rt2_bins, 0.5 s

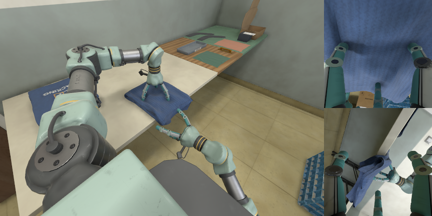R 368 290 800, -1 99 -17, 0 17 99, 142, tips 0 -82 147, 71 41 146, -71 41 147. L 462 492 821, 0 0 -100, 71 71 0, 142, tips 0 82 147, 71 -41 147, -71 -41 146. Base. Head 45 45. Camera 82 60 1286, 50 50 -71, 71 -71 0

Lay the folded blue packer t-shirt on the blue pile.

0 127 152 129 128 128 128 0 128 128 128 128 128 128 128 128 128 128 128 128 128 128 128 0 128 128 128 128 128 128 128 128 128 128 128 128 128 128
